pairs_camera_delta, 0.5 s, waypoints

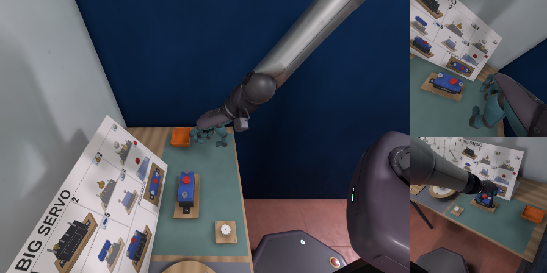R 12 27 594, 0 73 69, -98 -15 16, 23, tips 16 20 107, 17 72 107, 6 44 74, -10 40 66, -21 39 60. Base. Camera 616, -3 -73 -69

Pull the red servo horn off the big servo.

position x=-74 y=+84 z=+2 rotation rx=-0.6 ry=-14.8 rz=-13.7 grip=-5 thumb thumb_x=+0 thumb_y=+1 thumb_z=-1 index index_x=+0 index_y=-2 index_z=+0 middle middle_x=+0 middle_y=+0 middle_z=+0 ring ring_x=+0 ring_y=+0 ring_z=+0 little little_x=+1 little_y=+0 little_z=+0 | base forward=+0 left=+0 turn_left=+0.0
